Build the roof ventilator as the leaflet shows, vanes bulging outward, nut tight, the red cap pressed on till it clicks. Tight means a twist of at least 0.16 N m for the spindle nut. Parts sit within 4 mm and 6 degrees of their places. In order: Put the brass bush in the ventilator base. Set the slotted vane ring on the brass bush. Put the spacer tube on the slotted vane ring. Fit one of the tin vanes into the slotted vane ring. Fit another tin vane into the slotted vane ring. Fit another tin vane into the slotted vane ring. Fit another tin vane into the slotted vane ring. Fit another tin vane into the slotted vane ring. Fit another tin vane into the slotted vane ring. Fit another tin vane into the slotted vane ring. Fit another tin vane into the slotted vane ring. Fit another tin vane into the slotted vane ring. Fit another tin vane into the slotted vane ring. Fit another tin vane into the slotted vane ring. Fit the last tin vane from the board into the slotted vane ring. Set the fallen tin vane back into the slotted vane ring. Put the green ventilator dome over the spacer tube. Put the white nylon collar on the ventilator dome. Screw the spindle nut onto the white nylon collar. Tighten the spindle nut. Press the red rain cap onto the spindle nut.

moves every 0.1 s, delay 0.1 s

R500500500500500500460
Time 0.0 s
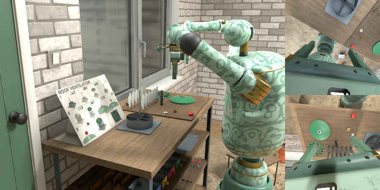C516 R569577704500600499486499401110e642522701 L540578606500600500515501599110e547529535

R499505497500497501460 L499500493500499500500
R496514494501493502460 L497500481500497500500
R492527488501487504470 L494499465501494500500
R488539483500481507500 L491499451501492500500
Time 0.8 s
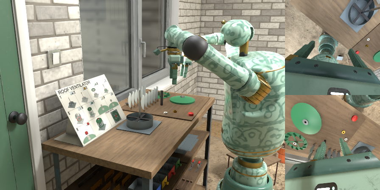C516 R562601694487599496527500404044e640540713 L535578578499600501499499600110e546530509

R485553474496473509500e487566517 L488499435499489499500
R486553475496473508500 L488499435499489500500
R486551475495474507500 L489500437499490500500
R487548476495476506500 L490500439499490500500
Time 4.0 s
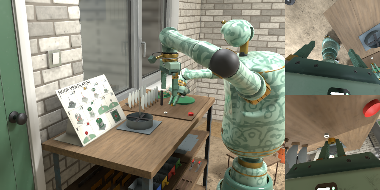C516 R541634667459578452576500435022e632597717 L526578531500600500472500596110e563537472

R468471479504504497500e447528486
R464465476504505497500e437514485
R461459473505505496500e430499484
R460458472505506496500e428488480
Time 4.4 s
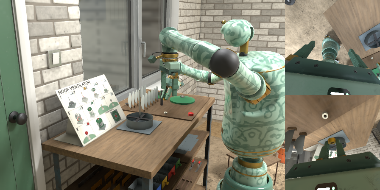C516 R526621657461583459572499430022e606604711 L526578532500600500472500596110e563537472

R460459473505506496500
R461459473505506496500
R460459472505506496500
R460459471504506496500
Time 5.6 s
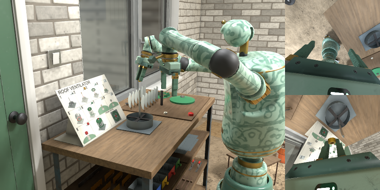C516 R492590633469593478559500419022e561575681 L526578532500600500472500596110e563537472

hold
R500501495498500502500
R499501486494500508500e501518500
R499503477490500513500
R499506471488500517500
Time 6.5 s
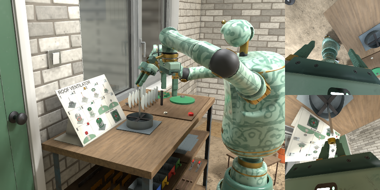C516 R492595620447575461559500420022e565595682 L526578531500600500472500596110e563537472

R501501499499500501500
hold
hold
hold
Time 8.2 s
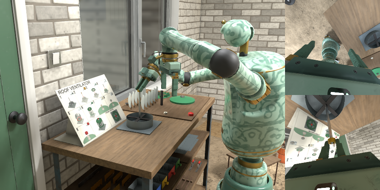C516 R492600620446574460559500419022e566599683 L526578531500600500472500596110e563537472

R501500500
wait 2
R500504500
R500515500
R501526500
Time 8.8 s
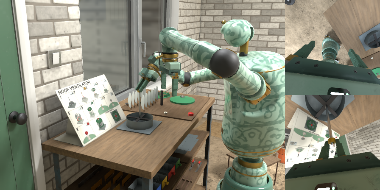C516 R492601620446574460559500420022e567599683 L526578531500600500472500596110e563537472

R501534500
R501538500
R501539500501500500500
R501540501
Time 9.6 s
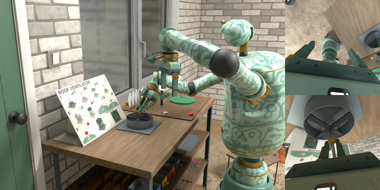C516 R492633620446574461559500419021e577617681 L526578531500600500472500596110e563537472

R501517500
R501510500
hold
hold
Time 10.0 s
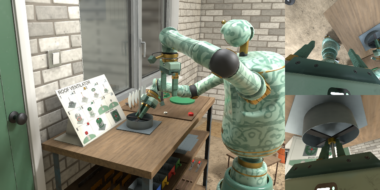C516 R492639620446574461559500419021e579619681 L526578531500600500472500596110e563537472

R500499500500500500500
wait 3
R501500500500500500518
R502500501
R508495506
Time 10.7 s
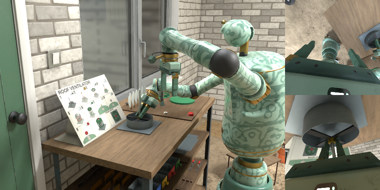C516 R492639620446574460559500419030e579619681 L526578531500600500472500596110e563537472

R515488512500501499511
R521483525501503498500
R523482537503505496500
R523484551504509493500
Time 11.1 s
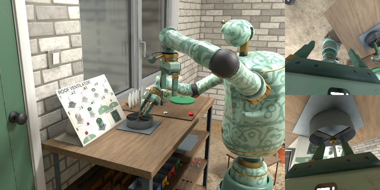C516 R497635625446575462558500418050e582618687 L526578531500600500472500596110e563537472

R523487561505512490500
R523488566506514489500
R523488566505514490500
R523487566504513490500
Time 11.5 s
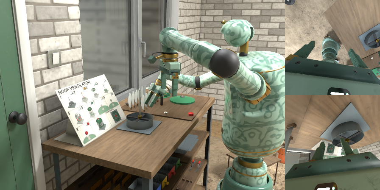C516 R508629652451584478542500409050e593605704 L526578532500600500472500596110e563537472

R524487565504513490500
R524486566504514490500
R524486565503514490500
R524486566502514490500e524478515
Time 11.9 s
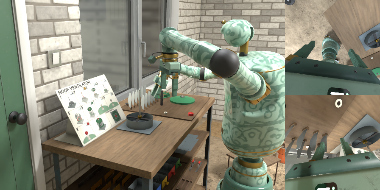C516 R516624675458590489526500404050e601596712 L526578532500600500472500596110e563537472

R524488566501514490500
R524491567501515491500
R523494566501514492500
R522499566501514492500
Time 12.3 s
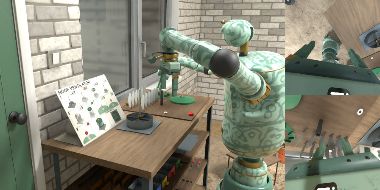C516 R525620702469595498506500400050e611588717 L526578532500600500472500596110e563537472

R520505565500513493500
R517511566500514495500
R514516564501516498500
R507520564502520501500
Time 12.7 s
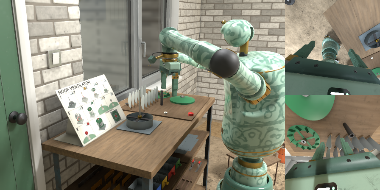C516 R534622733479598503484499401050e616584719 L526578532500600500472500596110e563537472

R500521564502524504500
R494522563504527507500
R491522558506527508500
R492520543506521507500
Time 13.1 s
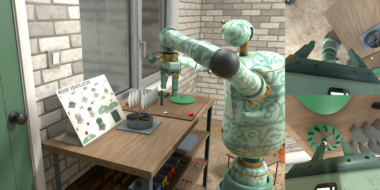C516 R534631759476596513452500412050e609588717 L526578532500600500472500596110e563537472

R494517526504513505500
R497510512503506503500
hold
hold
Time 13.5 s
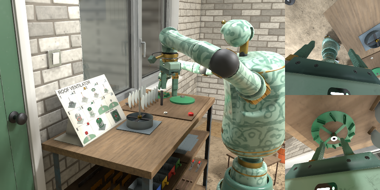C516 R532638769473594521438500422050e605590715 L526578532500600500472500596110e563537472

hold
hold
R492502505509501510500
R486505508517501520500
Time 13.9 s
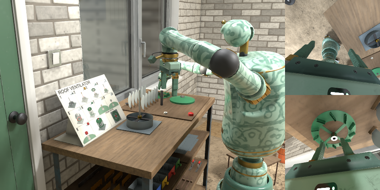C516 R531637769472593523437500422050e608590716 L526578531500600500472500596110e563537472

R486512507517499522500
R489517504514498518500
R493520501508499510500
R498518499
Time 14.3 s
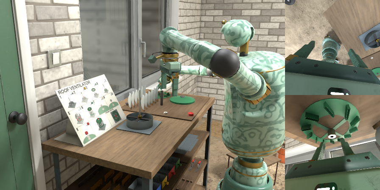C516 R526643772450576541437501422050e619593718 L526578532500600500472500596110e563537472

R500513499
R501508500500500501460
R501504500500500501460
R500501500500500500467
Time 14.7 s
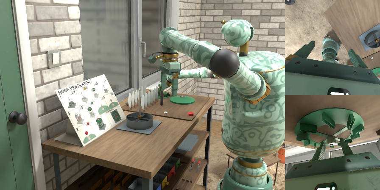C516 R526648772448574542437500422024e619595717 L526578532500600500472500596110e563537472

R500501500
R500499500
R501492500
R501481500
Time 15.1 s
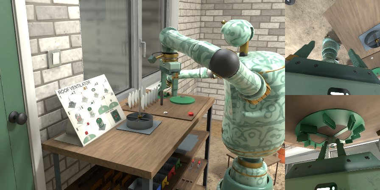C516 R526648772448574542437500422024e619595717 L526578532500600500472500596110e563537472

R503463499501498501500
R505450495501497502500
R507442488501494502500
R505440479501491501500
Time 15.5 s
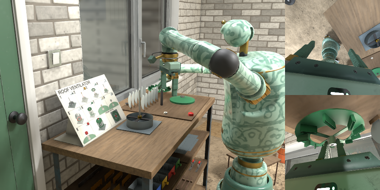C516 R527630770445573541441500419024e625585720 L526578532500600500472500596110e563537472

R499447465500488501500
R492458452499486500500
R487471443499485499500
R484479438499484498500
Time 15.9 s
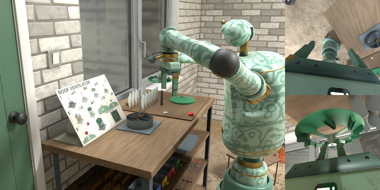C516 R525612752439573530457501410024e630577721 L526578532500600500472500596110e563537472

R483483436499483498500
R482484435499483499500
R483483435499483499500
R483483434499483498500
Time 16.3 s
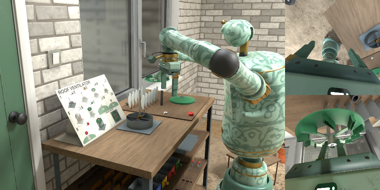C516 R518606725436575514479501402024e624581720 L526578532500600500472500596110e563537472

R484483435499482498500
R484483435499482497500
R484482435499482497500
R483482435500482497500
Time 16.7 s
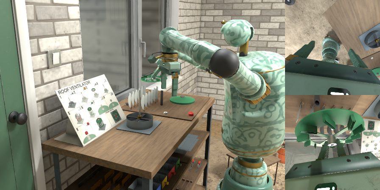C516 R512599699438578498504500400024e609587717 L526578532500600500472500596110e563537472

R484483436500483496500
R485484436500483496500
R485484436501482497500
R485485436501482497500
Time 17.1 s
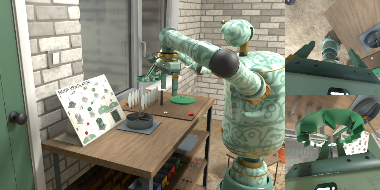C516 R505593672445582483529500404024e590587709 L526578532500600500472500596110e563537472

R485485437501482496500
R486486437502482495500
R487487437503482495500
R487488437504482494500
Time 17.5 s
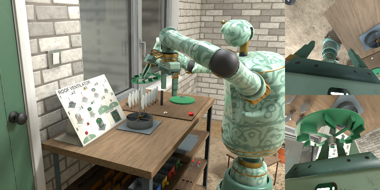C516 R499588645457586473553500415024e571580696 L526578532500600500472500596110e563537472

R487490441505483493500
R488493445506484493500
R492499459506488495500
R496504474504493497500e487497473
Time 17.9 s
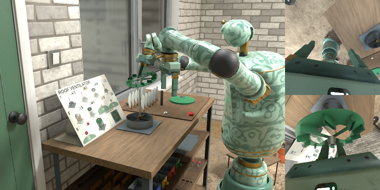C516 R494585623473592473571500430024e558572677 L526578531500600500472500596110e563537472

R499504489501497499500
hold
R500499501500500500500
hold
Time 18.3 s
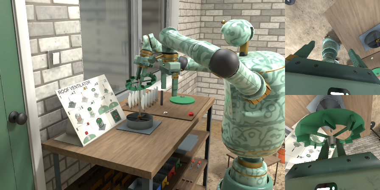C516 R493587620474593473573500432024e557573674 L526578532500600500472500596110e563537472

hold
hold
hold
R502498501
hold
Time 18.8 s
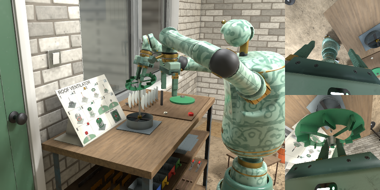C516 R493587620474593473573500432024e557572674 L526578531500600500472500596110e563537472

hold
hold
R499505498489501510500
R497511496480503519500
R498517499481503518500
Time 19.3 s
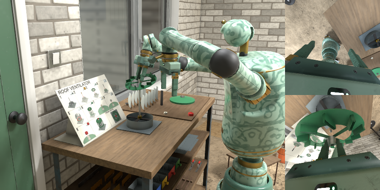C516 R493588620466587465572500431024e560583679 L526578531500600500472500596110e563537471

R499517500488502512500
R500512499494501506500
hold
hold
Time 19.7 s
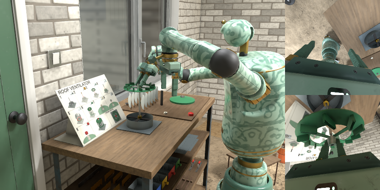C516 R492594619453575453570500429024e565594682 L526578532500600500472500596110e563537472

hold
R501500500
R501502500
R501503500
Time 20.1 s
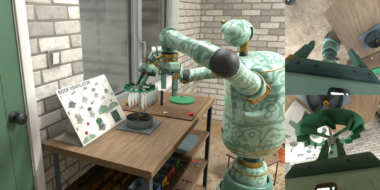C516 R492594619452574453570500429024e565595682 L526578531500600500472500596110e563537472

R501503501
R501504500
R501504500
R501504500
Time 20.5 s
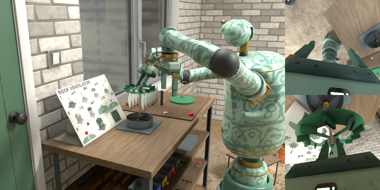C516 R492596620453574453570500429024e566596683 L526578532500600500472500596110e563537472

R501504500
R501505500
R501504500
R501503500
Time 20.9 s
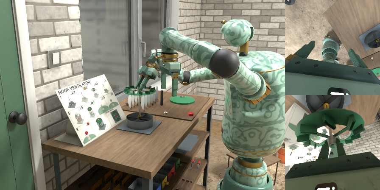C516 R492599619453574453570500429024e566598683 L526578531500600500472500596110e563537472

hold
hold
hold
R501504500
R501513500
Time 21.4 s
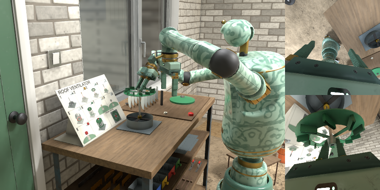C516 R492600619452574453570500429024e567598683 L526578531500600500472500596110e563537472

R501524500
R501532500
R501536500
R501536500
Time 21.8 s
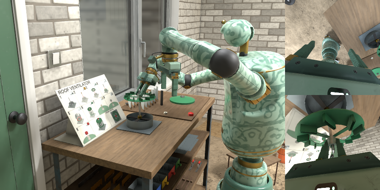C516 R492611619453574453570500429024e570606682 L526578531500600500472500596110e563537472

R502537500
R502536500
R502533500
R502526500
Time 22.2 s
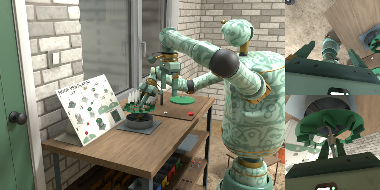C516 R492626619452574453570500429024e575614682 L526578531500600500472500596110e563537472

R502518500
R501513500
R501508500
hold
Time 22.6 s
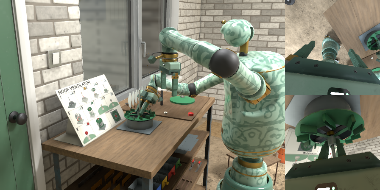C516 R492634619452574453570500429024e577617681 L526578531500600500472500596110e563537472

hold
hold
R500499500500500500500
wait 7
R501500500500500500520
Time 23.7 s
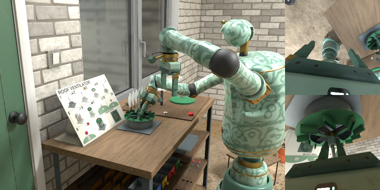C516 R492634619452574453570500429024e577617681 L526578531500600500472500596110e563537472

hold
R501501500
R501501500
R502499502
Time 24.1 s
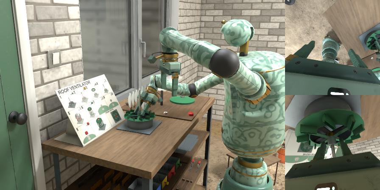C516 R492635619452574453570500429044e577617681 L526578531500600500472500596110e563537472

R508493507
R513488514501501499496
R518484526502504498500
R521482538504507495500
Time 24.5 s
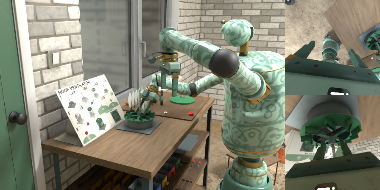C516 R495632622452574454569500428044e579616684 L526578531500600500472500596110e563537472

R522486551507513491500
R522490560509518488500
R523491563508519487500
R524490564507519486500
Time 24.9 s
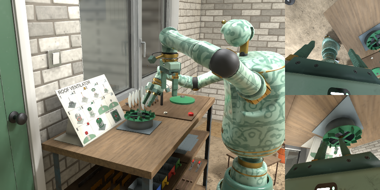C516 R503627642454583469556500417040e585608697 L526578531500600500472500596110e563537472

R524490563507519485500
R524490563506520485500
R525490564505520484500
R526490563504520484500e515477515
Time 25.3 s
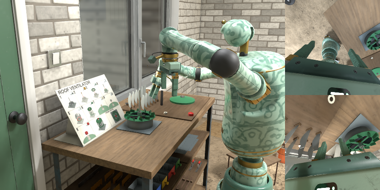C516 R514623671467594490528500404040e594593710 L526578531500600500472500596110e563537472

R526490562503520484500
R526491560502520484500
R525490557501519485500
R522491551500516487500
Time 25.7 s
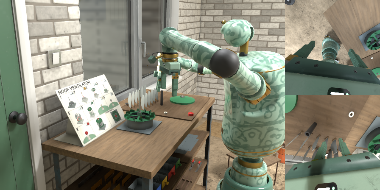C516 R525619696488599500500500400040e599584714 L526578531500600500472500596110e563537472

R516498537500512490500
R509505521500507494500
R504505509
hold
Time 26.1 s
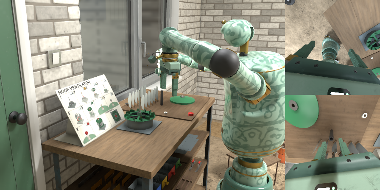C516 R530619710500600500485500401040e601582715 L526578532500600500472500596110e563537472

hold
hold
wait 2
R500500499
hold
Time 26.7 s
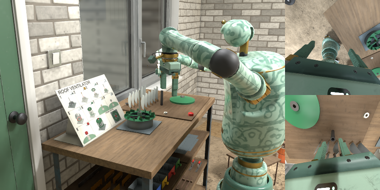C516 R530619710500600500485500401040e601582715 L526578532500600500472500596110e563537472

hold
R500501500
R500508500
R500516499500500499500
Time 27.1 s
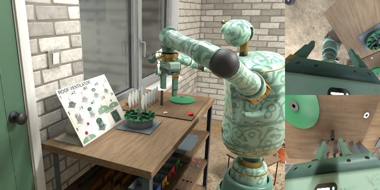C516 R530621709500600500485500401040e601583715 L526578531500600500472500596110e563537472

R500521499
R500521500
R500518500
R501514500
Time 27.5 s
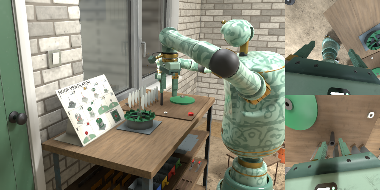C516 R530629709501600500485500401040e601586715 L526578532500600500472500596110e563537472

R500509500
R500506500
R500503500
hold
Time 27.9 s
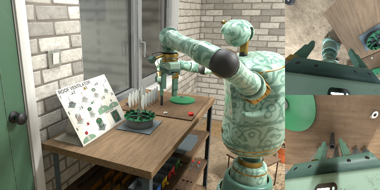C516 R530632709501600500485500401040e601587715 L526578531500600500472500596110e563537472

hold
R501499500500500500460
hold
hold
hold
